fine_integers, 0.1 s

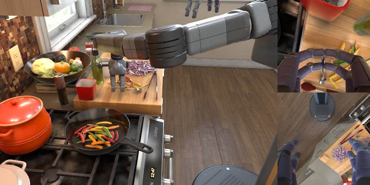R 452 26 419, 0 0 -100, 0 100 0, 151, tips 22 -87 176, 22 87 176, -22 87 176, -22 -87 176. L 563 484 84, 7 1 -100, 87 -50 5, 0, tips 22 9 155, 22 -7 155, -22 -12 156, -22 10 156. Camera -280 1010 687, 66 -52 -53, -62 -78 -1
45171,2613,41867,12,-31408,3,15130,2211,-8740,17601,2211,8719,17607,-2211,8719,17607,-2211,-8719,17607,56337,48371,8427,26943,15653,1068,0,2211,949,15519,2211,-675,15496,-2211,-1179,15568,-2211,953,15589

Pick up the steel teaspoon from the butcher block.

45152,2615,41862,13,-31412,1,15130,2211,-8739,17601,2211,8719,17607,-2211,8719,17607,-2211,-8718,17607,56646,48990,12098,26298,17017,428,0,2211,851,15461,2211,-523,15416,-2211,-899,15451,-2211,603,15396
